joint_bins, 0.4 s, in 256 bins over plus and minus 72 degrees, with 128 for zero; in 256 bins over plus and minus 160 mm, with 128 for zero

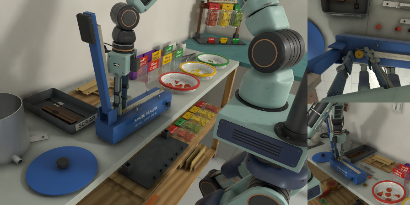R joints 21 39 56 119 -43 44 -138, 412 183 885, 0 5 -100, 33 -94 -5, 34. Torso joints 343. Base. Camera -65 735 1307, 47 -74 -49, -82 -57 7

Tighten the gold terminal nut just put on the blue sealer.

115 119 110 128 146 120 192 35 128 128 128 128
